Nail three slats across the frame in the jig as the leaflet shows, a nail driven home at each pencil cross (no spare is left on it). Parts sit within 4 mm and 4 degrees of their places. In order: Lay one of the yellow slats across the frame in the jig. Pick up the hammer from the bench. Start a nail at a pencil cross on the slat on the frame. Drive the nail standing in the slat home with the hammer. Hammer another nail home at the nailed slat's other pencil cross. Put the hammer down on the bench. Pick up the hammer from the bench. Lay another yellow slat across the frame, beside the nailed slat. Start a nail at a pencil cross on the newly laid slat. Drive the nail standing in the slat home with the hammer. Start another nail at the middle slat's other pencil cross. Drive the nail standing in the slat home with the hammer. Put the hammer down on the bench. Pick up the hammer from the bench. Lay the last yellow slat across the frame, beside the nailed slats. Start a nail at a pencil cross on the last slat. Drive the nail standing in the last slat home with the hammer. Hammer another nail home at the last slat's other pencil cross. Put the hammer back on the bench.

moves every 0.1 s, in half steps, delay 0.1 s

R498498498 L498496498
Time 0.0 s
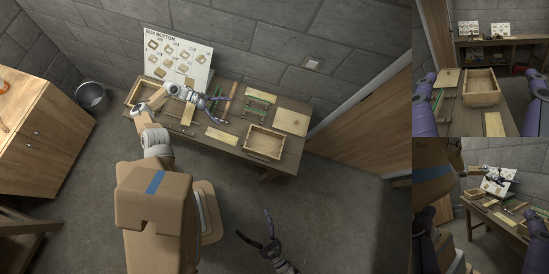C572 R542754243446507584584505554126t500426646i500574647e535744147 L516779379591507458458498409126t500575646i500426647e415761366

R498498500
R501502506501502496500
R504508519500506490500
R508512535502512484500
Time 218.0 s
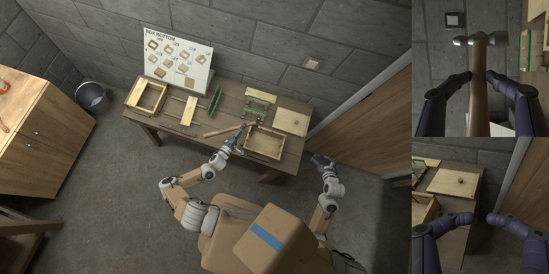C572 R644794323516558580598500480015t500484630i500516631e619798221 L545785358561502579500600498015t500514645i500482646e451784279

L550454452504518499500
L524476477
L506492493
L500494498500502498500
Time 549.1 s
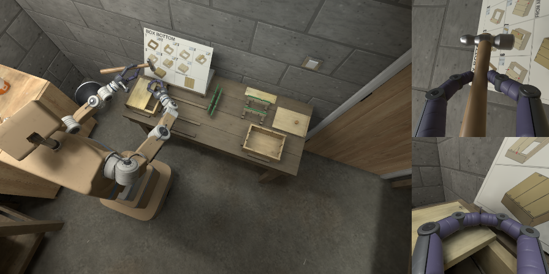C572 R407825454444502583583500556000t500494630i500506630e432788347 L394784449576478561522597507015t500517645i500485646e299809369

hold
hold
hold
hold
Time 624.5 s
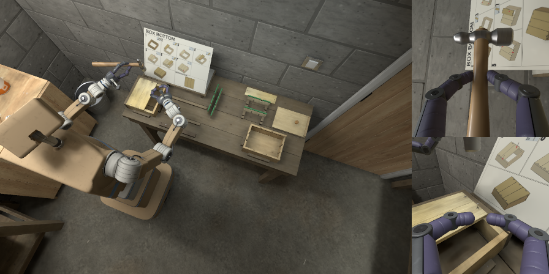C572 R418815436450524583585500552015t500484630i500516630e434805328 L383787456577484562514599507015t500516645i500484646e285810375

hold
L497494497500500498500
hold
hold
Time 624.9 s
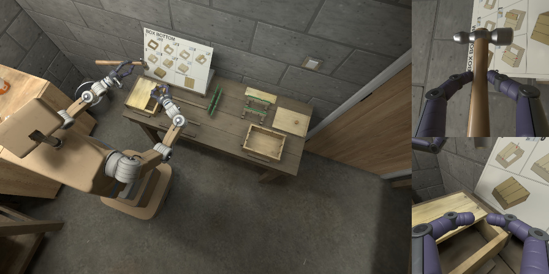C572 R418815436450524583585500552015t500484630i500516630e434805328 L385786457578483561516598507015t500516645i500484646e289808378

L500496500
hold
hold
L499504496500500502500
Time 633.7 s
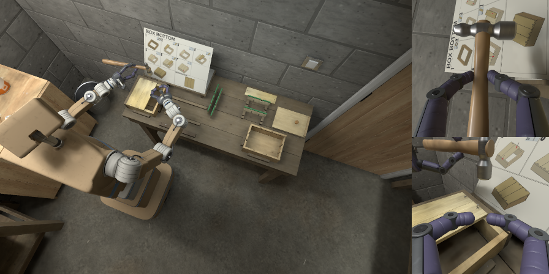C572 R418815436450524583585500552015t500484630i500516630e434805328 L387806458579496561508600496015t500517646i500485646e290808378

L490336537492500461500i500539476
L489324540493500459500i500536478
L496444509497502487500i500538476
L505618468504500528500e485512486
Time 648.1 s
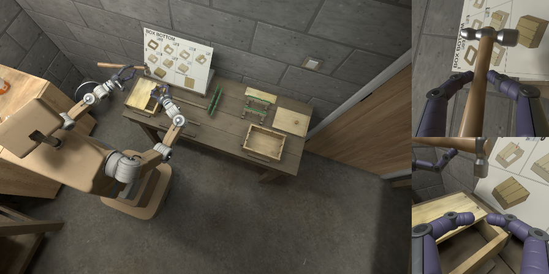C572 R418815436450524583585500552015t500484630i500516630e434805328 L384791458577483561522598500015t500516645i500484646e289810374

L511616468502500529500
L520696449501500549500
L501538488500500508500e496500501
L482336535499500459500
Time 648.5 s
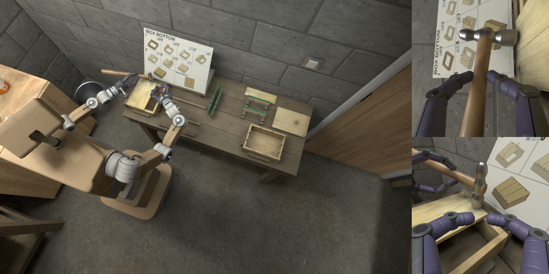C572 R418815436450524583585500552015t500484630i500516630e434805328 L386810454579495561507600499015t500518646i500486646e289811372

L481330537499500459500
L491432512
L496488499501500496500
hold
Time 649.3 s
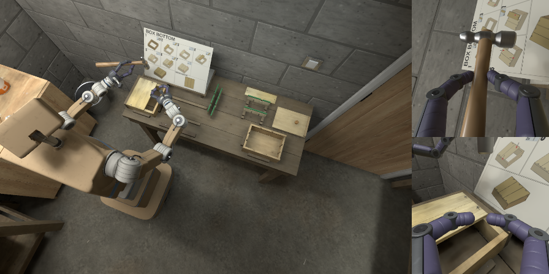C572 R418815436450524583585500552015t500484630i500516630e434805328 L384789459577481561525597499015t500517645i500485646e289809376

L496496489506500499500
L496498491
L500518490501500504500
L513624468499500531500
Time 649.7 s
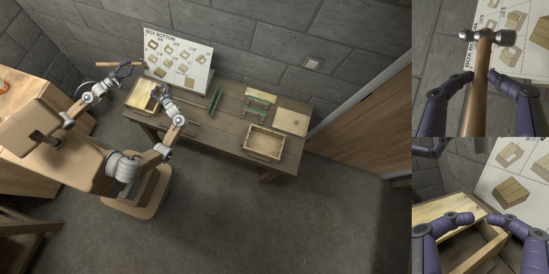C572 R418815436450524583585500552015t500484630i500516630e434805328 L383789457577480560524597502015t500517645i500485646e289809375

L521698452499500549500
L503538486500500508500
L482336535501500461500
L479332536501500461500
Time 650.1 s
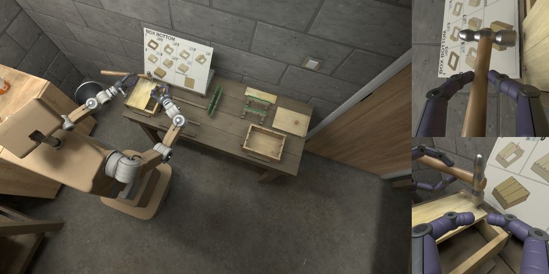C572 R418815436450524583585500552015t500484630i500516630e434805328 L385804454579489561512599501015t500517645i500484647e288811371

L492452506501500488500
L511616470500500527500
L522696450499500549500
L504546484500500510500
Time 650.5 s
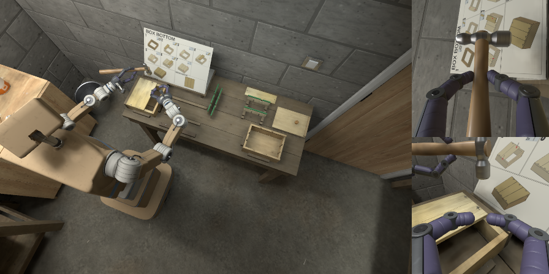C572 R418815436450524583585500552015t500484630i500516630e434805328 L385807453579492561509600501015t500517645i500485646e288810373

L481332537501500459500
L479332538501500461500
L492448508501500488500
L513620468500500529500e491508488
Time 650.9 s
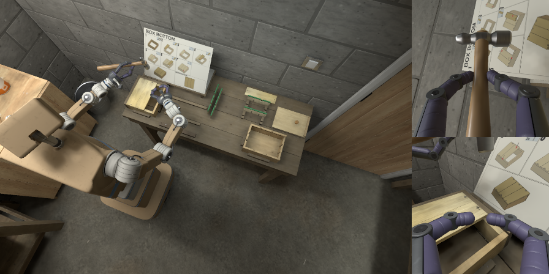C572 R418815436450524583585500552015t500484630i500516630e434805328 L383789458577481561523597501015t500517645i500485646e289810375

L522698448499500549500
L501540488500500508500
L480334534501500459500t500474487i500539475
L479332536501500459500
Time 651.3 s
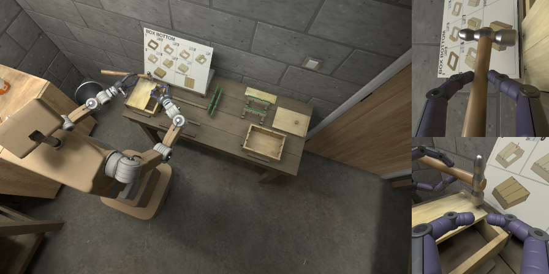C572 R418815436450524583585500552015t500484630i500516630e434805328 L385804454579490561512599501016t500516645i500484647e288811372

L492450506501500488500
L513616470500500529500
L521698452499500549500
L503544486500500510500i500536477
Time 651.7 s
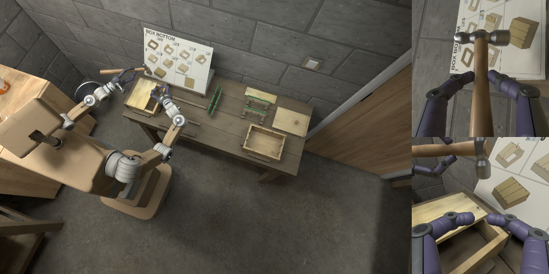C572 R418815436450524583585500552015t500484630i500516630e434805328 L386808453579493561509600501015t500518646i500486645e288810373

L479330536501500459500
L479330536504500458500
L489424512
L496488499
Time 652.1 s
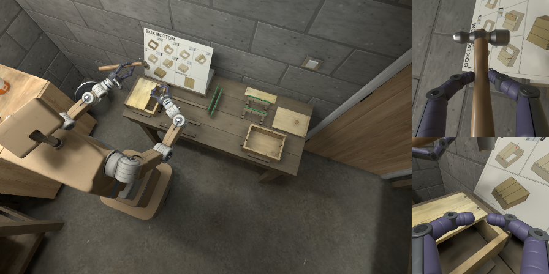C572 R418815436450524583585500552015t500484630i500516630e434805328 L383789457577480561524597502015t500518646i500486645e289810375

L498492498500500498500
hold
hold
L498494500495500503500
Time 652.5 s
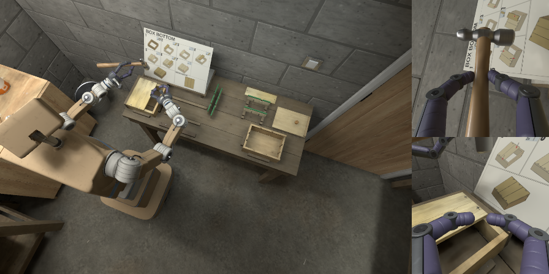C572 R418815436450524583585500552015t500484630i500516630e434805328 L383789457577480561524597502015t500518646i500486645e289810375

L498492502490500508500
L498490502490500506500t500471485i500536478
L501514494496500507500
L513626468499500531500
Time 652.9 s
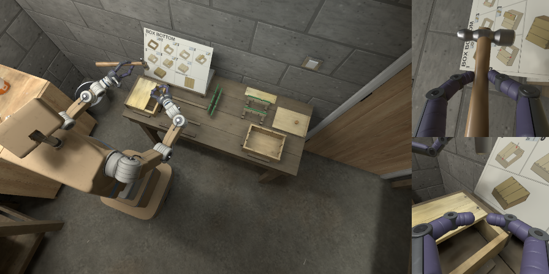C572 R418815436450524583585500552015t500484630i500516630e434805328 L383790458578488562518598496015t500518646i500486645e289809376

L522702450499500549500
L503536486500500510500e496500501
L482338533501502461500
L478324540502502457500
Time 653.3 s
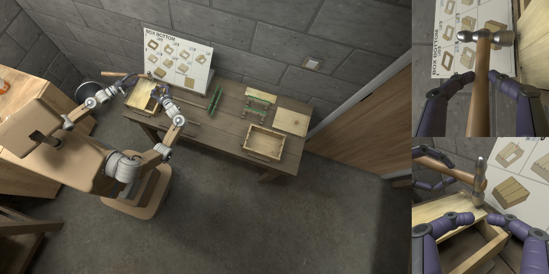C572 R418815436450524583585500552015t500484630i500516630e434805328 L385804454579497562507600496016t500517646i500485646e288811372

L492454506501500488500
L511618468500500529500
L522698450499500549500
L503534488500500508500
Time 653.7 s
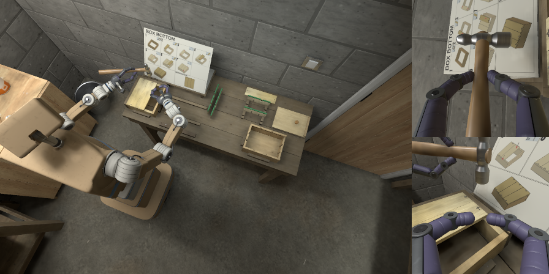C572 R418815436450524583585500552015t500484630i500516630e434805328 L385808454579500561504600496015t500517646i500485646e288810374

L482336535501500459500
L477326538501500459500
L490444508501500486500
L513618470500500529500
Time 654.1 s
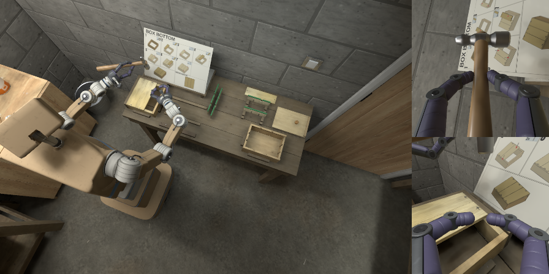C572 R418815436450524583585500552015t500484630i500516630e434805328 L383791457578488561518598496015t500517645i500485646e288809376

L524696450499500549500
L503534488500500508500
L479334536501500459500i500539476
L477328538501500459500i500536478
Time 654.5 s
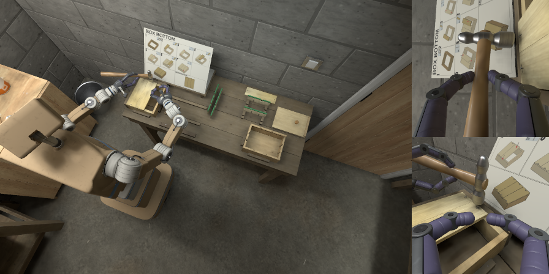C572 R418815436450524583585500552015t500484630i500516630e434805328 L385804454579497562507600496015t500517645i500485646e288811372

L490446508501500488500t500473486i500538476
L513616470500500529500
L522698450501500549500
L503542486502500509500e496500499
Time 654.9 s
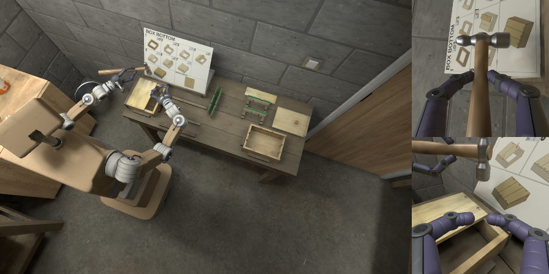C572 R418815436450524583585500552015t500484630i500516630e434805328 L386807454579500561504600495015t500517645i500485646e288810374

L480338534501500459500
L479324538501500459500t500471485i500535478
L489426512500502482500i500538476
hold
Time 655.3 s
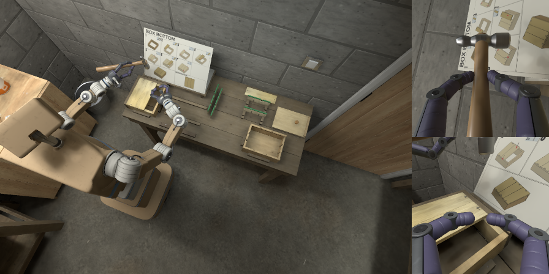C572 R418815436450524583585500552015t500484630i500516630e434805328 L383789458578488561519598496015t500517645i500485646e288809376

hold
hold
hold
L497500487514498493500
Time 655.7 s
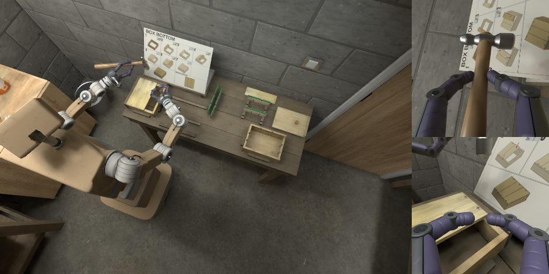C572 R418815436450524583585500552015t500484630i500516630e434805328 L383789458578487561520598496015t500517645i500485646e288809376

L495502476523498489500
L497500479518498492500
L501518486506500501500
L517624471497500530500
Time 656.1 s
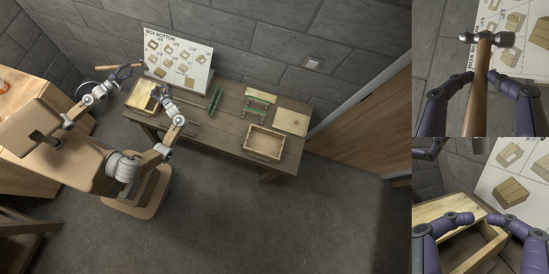C572 R418815436450524583585500552015t500484630i500516630e434805328 L383790454577477560524597507015t500517645i500485646e288810373

L527698455493500550500
L503534488498500508500
L476338532505500460500
L475332535507500459500
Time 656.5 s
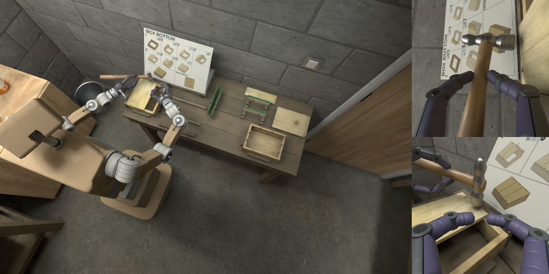C572 R418815436450524583585500552015t500484630i500516630e434805328 L385805451579488560511599505016t500516645i500484647e288812370

L490446508503500486500
L514616473496500528500
L527698453491500549500
L505544487498500510500
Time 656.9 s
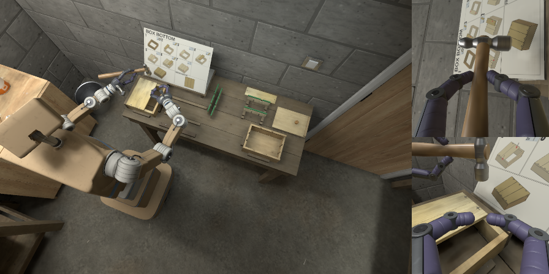C572 R418815436450524583585500552015t500484630i500516630e434805328 L385808451579490560509599505015t500516645i500485646e288811371

L476336532507500461500
L475328535507500459500
L490444508503500486500
L515616471496500528500
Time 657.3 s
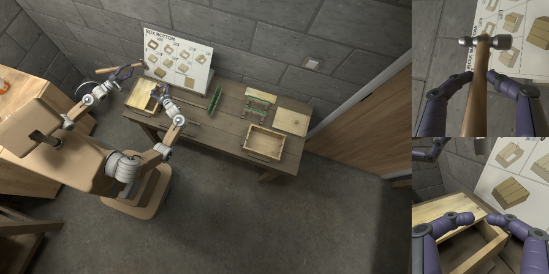C572 R418815436450524583585500552015t500484630i500516630e434805328 L383790455577477560523597507015t500516645i500484646e289810373

L527696453493500548500
L503540486498500510500e496500501
L476334533505500460500
L475334535507500459500
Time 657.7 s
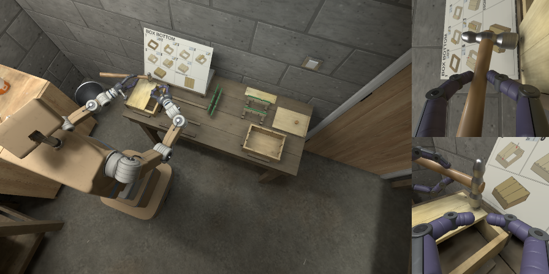C572 R418815436450524583585500552015t500484630i500516630e434805328 L385805451579488560511599505016t500515645i500483647e288812370

L490432510
L496486499
L498492498503500497500
hold
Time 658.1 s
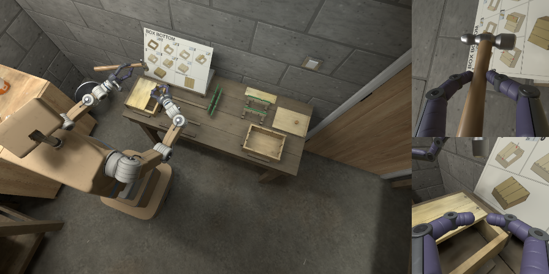C572 R418815436450524583585500552015t500484630i500516630e434805328 L383789455577477560524597507015t500515645i500483647e288810373

L498494498500500498500
hold
hold
L502524490499500504500
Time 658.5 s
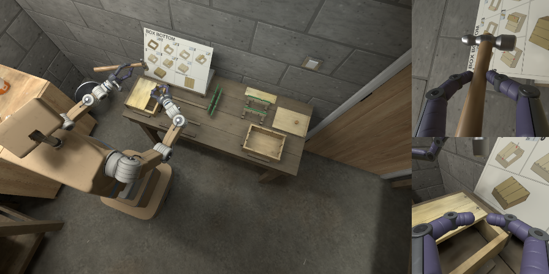C572 R418815436450524583585500552015t500484630i500516630e434805328 L383789455577476560524597508015t500515645i500483647e288810373

L506550483496500507500
L507562479496500509500
L506556481496500507500
L505534487497502505500
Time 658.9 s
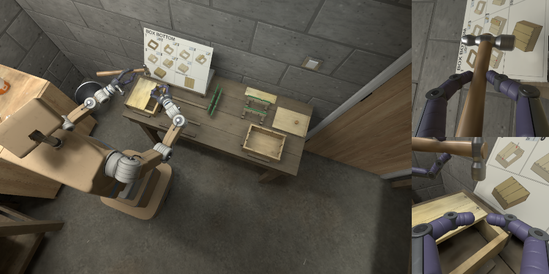C572 R418815436450524583585500552015t500484630i500516630e434805328 L384801452578482560518598505015t500516645i500483647e288811371

hold
hold
hold
hold
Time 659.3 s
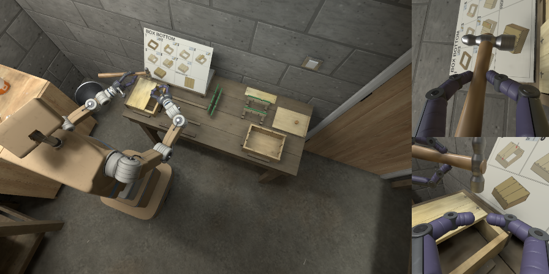C572 R418815436450524583585500552015t500484630i500516630e434805328 L385804451579485560516599504015t500516645i500483647e288812370

L470472516505500487500
L441450534507500477500
L429442541508500473500
L432444538508500473500
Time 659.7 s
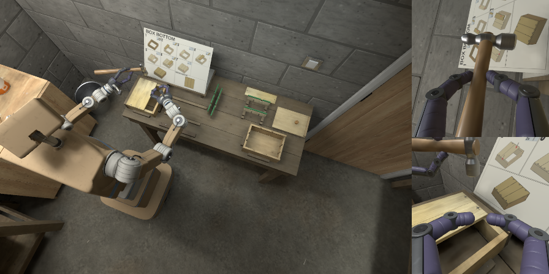C572 R418815436449524583585500552015t500484630i500516630e434805328 L377797455577475559526596507015t500515645i500483647e285811371

L458462521504500482500
L487484505
hold
L500496498
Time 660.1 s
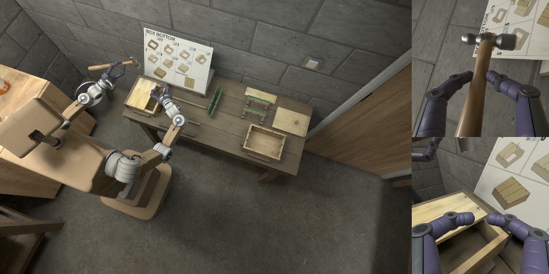C572 R418815436450524583585500552015t500484630i500516630e434805328 L370792460574467558535593509015t500515645i500483647e282811374

L503518495500500502500
L517624471495500530500
L525698452491500549500
L503536488498500510500
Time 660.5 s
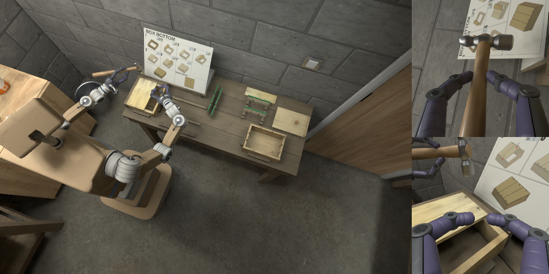C572 R418815436450524583585500552015t500484630i500516630e434805328 L372811456578480559521598506015t500516645i500484647e281811372

L480336532507500461500t500475487i500541474
L477326536509500459500i500537477
L492450506503500488500i500539474
L513614472496500528500i500538476
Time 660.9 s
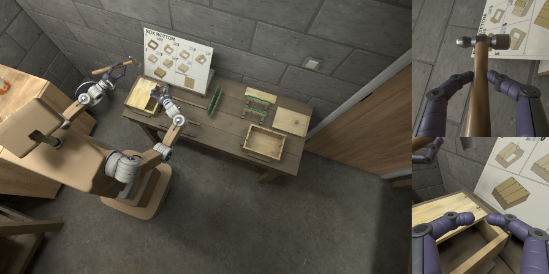C572 R418815436450524583585500552015t500484630i500516630e434805328 L370793460574467559535593509015t500517645i500485646e282811373

L525696452491500547500
L503540486498500510500
L480334532507500461500
L477330536509500461500i500535478
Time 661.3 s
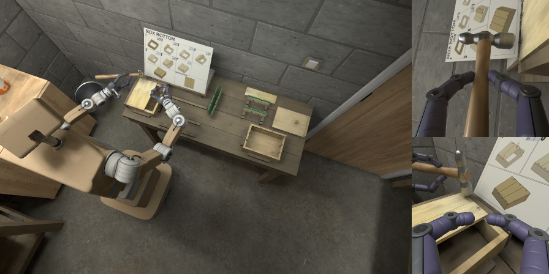C572 R418815436450524583585500552015t500484630i500516630e434805328 L372807456577477559523597507015t500517645i500485646e281812370

L492448506503500486500
L513616472496500528500
L525694454491500547500
L503540488498500510500
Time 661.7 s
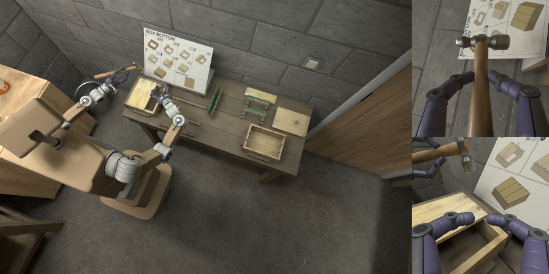C572 R418815436450524583585500552015t500484630i500516630e434805328 L372810456578480559521598506015t500517645i500486645e282811372

L480334532507500461500e502488529
L477326536509500459500e503486531
L490450506503502488500e504496511
L513614472496500528500e497506487
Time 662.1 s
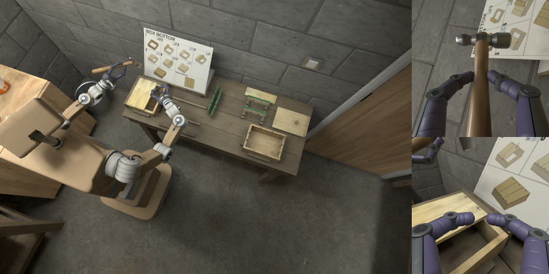C572 R418815436450524583585500552015t500484630i500516630e434805328 L370792460574467558535593509015t500517645i500485645e282811374

L525696452491500547500
L503538486498500508500
L480334534507500461500
L477326538509500461500t500471485i500535480
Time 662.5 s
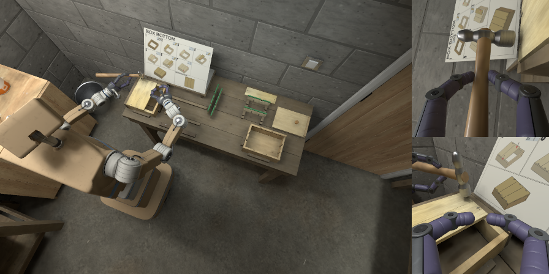C572 R418815436450524583585500552015t500484630i500516630e434805328 L372807456577477559524597507016t500517645i500485646e281812371

Li500537478
L500516492500500502500
L506546485498500510500
L506556483497500514500
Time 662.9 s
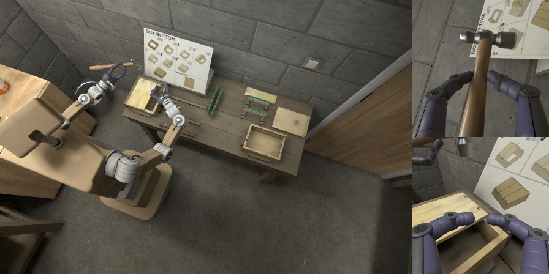C572 R418815436450524583585500552015t500484630i500516630e434805328 L370798458575470559531595508016t500516645i500484646e281811373

L506552485499500514500
L502532490
L499506496500500502500
hold
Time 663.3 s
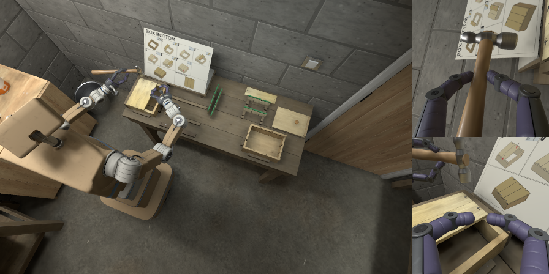C572 R418815436450524583585500552015t500484630i500516630e434805328 L371806457577476559524597507015t500516645i500484646e280812372

hold
L498468510498500491500
L495442521493500486500
L494428525491502484500t500473486i500538476
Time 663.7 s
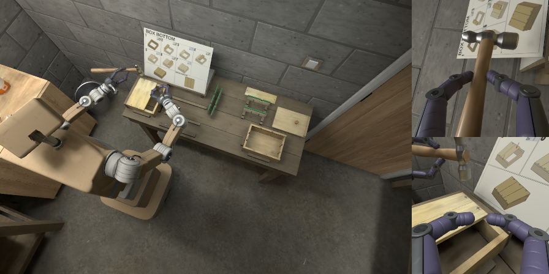C572 R418815436450524583585500552015t500484630i500516630e434805328 L371802458576475559527596506015t500516645i500484646e281811372

L495436521493502484500
L497456514
L500482502499500496500
L498494498
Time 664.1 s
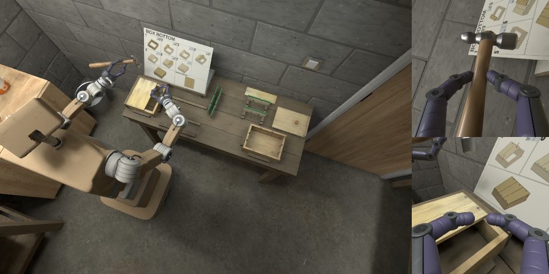C572 R418815436450524583585500552015t500484630i500516630e434805328 L370791463575472560535594501015t500516645i500484646e282810375

hold
L501516494501500504500
L513624470499500531500
L519698451497500549500
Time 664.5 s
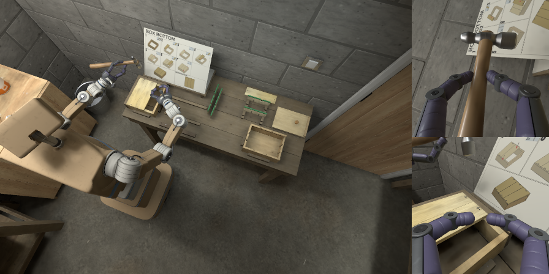C572 R418815436450524583585500552015t500484630i500516630e434805328 L371796462576474560531595502015t500516645i500484646e282810375

L501538486500500510500
L484336533501500461500
L483330537503500460500i500536479
L494446507501500486500i500538477
